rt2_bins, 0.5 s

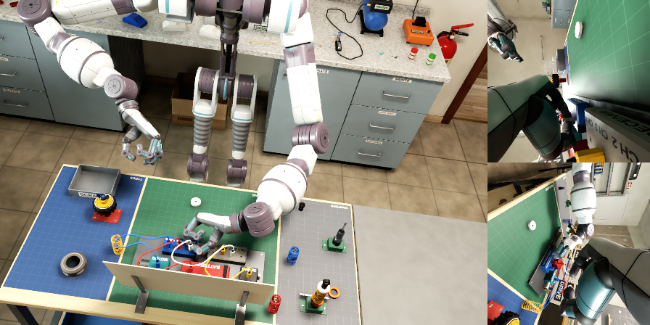R 568 -216 206, 81 -11 -58, 14 99 1, 12, tips 24 36 133, 26 81 135, 9 54 93. L 763 -14 59, 61 -56 -55, 64 77 -7, 0, tips 23 -43 133, 28 -70 136, 9 -56 79. Base. Camera 1475 116 1293, -67 0 -74, -10 99 10

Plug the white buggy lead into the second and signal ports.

0 128 128 128 128 128 128 230 128 128 128 128 128 128 128 128 128 128 128 135 128 128 128 255 124 142 136 125 114 138 128 128 128 128 128 128
